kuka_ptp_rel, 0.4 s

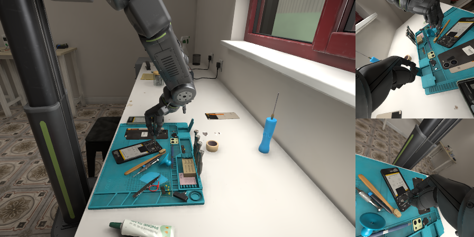R joints 47 58 -105 84 -65 49 53, 275 -292 834, 2 1 -100, -64 77 0, 1, tips 14 32 104, 20 44 105, 4 47 105, -8 35 51, -18 34 46. L joints 59 -2 -120 53 113 -18 -44, 421 -119 842, -6 0 -100, -13 99 1, 0, tips 28 -65 79, 24 -89 104, 5 -33 54, -8 -32 49, -18 -31 46. Torso joints 923. Base. Camera 189 -866 1180, 25 86 -45, 96 -26 2

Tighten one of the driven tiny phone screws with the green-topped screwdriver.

R: PTP_REL {A1 5.38, A2 -8.05, A3 -5.92, A4 -0.04, A5 -15.22, A6 13.04, A7 -12.99}
R: GRIP(0.0)
R: SET_thumb({thumb_x -1.2, thumb_y 0.2, thumb_z -0.4})
L: PTP_REL {A1 0.05, A2 0.00, A3 -0.10, A4 0.08, A5 -0.04, A6 0.08, A7 0.13}
